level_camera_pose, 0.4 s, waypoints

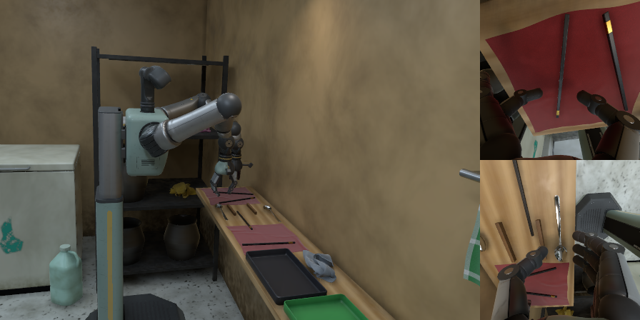R -42 578 1813, -1 100 0, -95 -1 -31, 40, tips 0 -29 145, 23 28 147, 0 28 147, -23 28 147. L 7 641 2130, 0 100 0, 1 0 -100, 51, tips 0 35 132, 23 -102 129, 0 -33 133, -23 -102 129. Base. Camera 691, 1 23 97, 100 -6 0
R489645703499600500405499469040t500500500i500500500m500500500r500500500 L502660782500600500501500400051t500500500i500500500m500500500r500500500 B500500500

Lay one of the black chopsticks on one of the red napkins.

Rt500499501 L502663783500600500501500400035t500492497i500499500m500507497r500499500
